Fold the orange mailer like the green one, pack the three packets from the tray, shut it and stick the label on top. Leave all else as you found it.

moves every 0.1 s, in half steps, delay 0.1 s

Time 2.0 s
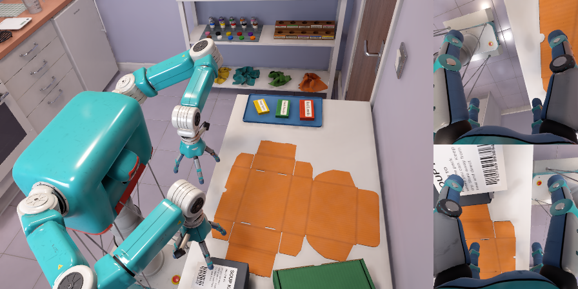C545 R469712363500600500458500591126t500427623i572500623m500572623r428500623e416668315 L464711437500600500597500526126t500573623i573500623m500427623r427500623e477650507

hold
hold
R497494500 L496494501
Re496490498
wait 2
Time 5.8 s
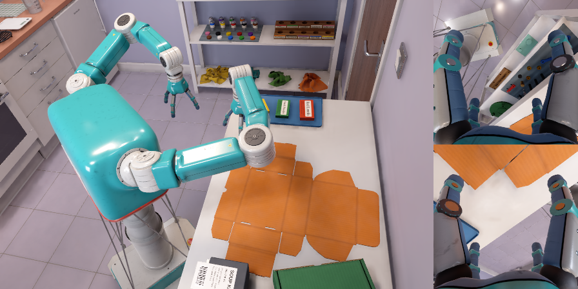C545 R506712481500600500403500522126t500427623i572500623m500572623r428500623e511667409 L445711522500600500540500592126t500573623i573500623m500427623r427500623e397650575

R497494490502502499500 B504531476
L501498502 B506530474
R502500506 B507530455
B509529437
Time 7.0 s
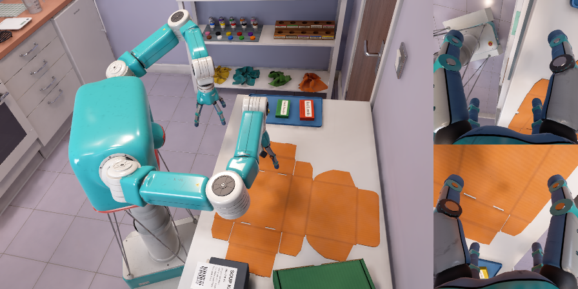C545 R514711432500600500423500564126t500427623i572500623m500572623r428500623e487667365 L478710496500600500576500565126t500573623i573500623m500427623r427500623e460650566

R500498500 B519505406
B519502413
B518499421
B516497431
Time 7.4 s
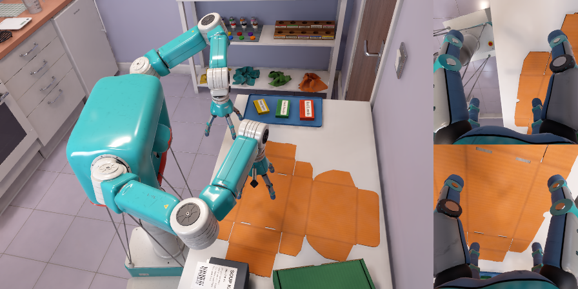C545 R510711407500600500441500580126t500427623i572500623m500572623r428500623e468667349 L490710478500600500590500544126t500573623i573500623m500427623r427500623e489650550

B514494445
B512492459
R501498502 B510490473
B507489485
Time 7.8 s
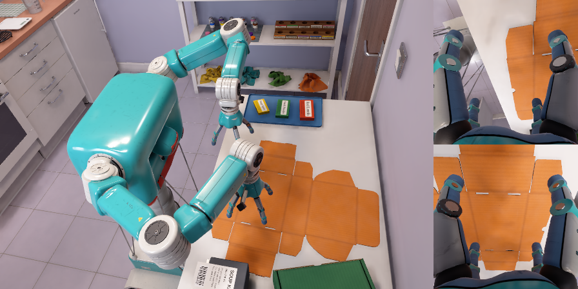C545 R505711392500600500454500589126t500427623i572500623m500572623r428500623e455667341 L496710465500600500595500530126t500573623i573500623m500427623r427500623e506650536

R500496503 L498498504 B503488495
L495496504
hold
hold
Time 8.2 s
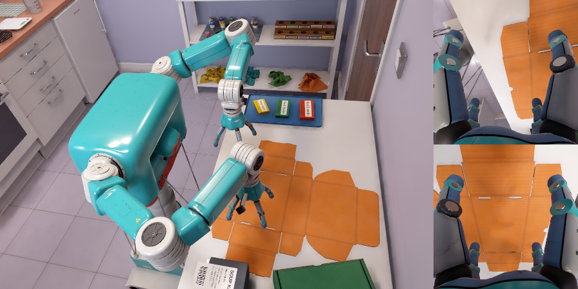C545 R505711391500600500454500589126t500427623i572500623m500572623r428500623e455667341 L497710464500600500596499530126t500573623i573500623m500427623r427500623e507650536

hold
hold
hold
hold
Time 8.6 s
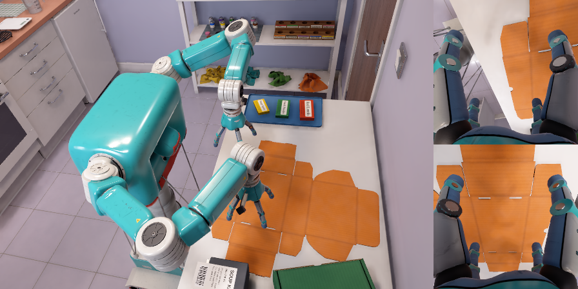C545 R505711391500600500454500589126t500427623i572500623m500572623r428500623e455667341 L497710464500600500596500530126t500573623i573500623m500427623r427500623e507650536

R498498501
hold
hold
Li501500499r499500499 B500500500
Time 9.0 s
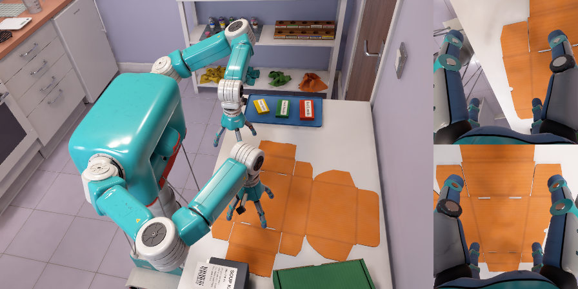C545 R505711391500600500454500589126t500427623i572500623m500572623r428500623e455667341 L497710464500600500596500530126t500573623i573500623m500427623r427500623e507650536

Li507500497r493500497
Li514500493r486500493
Li514500492r486500492
Li514500491r486500491
